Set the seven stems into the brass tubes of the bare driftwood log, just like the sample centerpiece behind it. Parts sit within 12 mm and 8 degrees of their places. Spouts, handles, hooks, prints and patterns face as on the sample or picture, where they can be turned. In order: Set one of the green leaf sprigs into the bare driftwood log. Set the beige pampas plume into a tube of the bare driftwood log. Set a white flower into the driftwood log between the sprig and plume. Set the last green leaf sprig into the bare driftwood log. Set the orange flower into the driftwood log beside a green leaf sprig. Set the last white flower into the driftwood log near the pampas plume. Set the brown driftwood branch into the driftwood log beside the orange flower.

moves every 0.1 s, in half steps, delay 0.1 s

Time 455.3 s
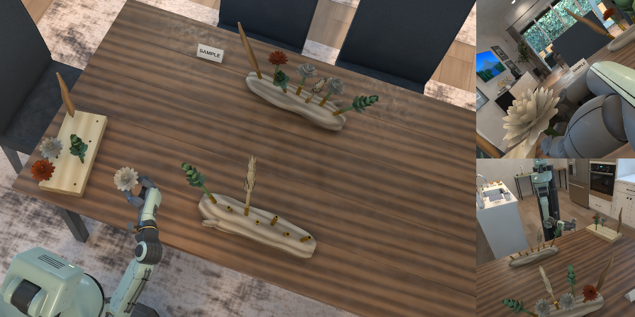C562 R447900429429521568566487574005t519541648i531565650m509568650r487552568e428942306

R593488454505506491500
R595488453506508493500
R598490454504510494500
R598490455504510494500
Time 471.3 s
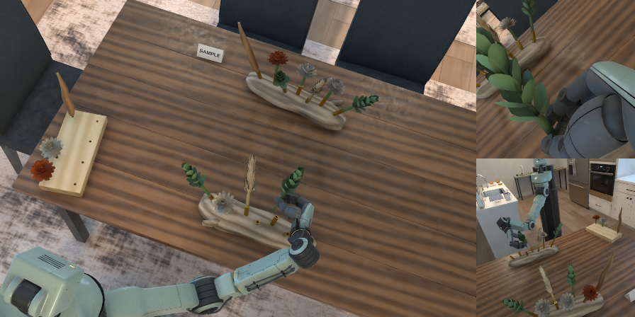C562 R576891414443547567582536545005t519542649i531566650m509567650r487552568e512899336

R515542499
R501526497
R496514497
R497508499
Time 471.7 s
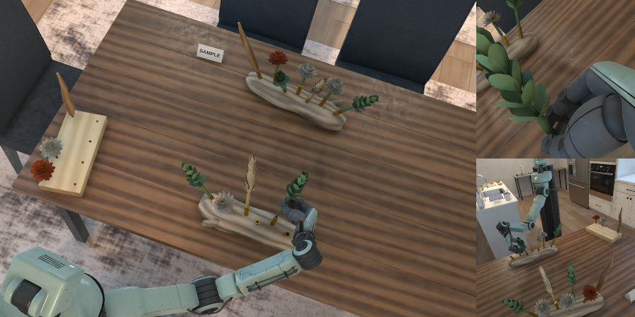C562 R578897413444549567583536543005t519542649i531566650m509567650r487552568e511900336

Rm499491495
hold
hold
R497502499500498496500
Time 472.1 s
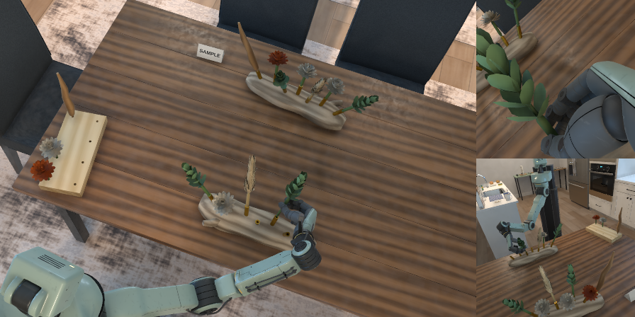C562 R578897413444549567583536543005t519542649i531566650m508567649r487552568e511901336

R497504499500498491500
R497506499
R496510497
R496512497
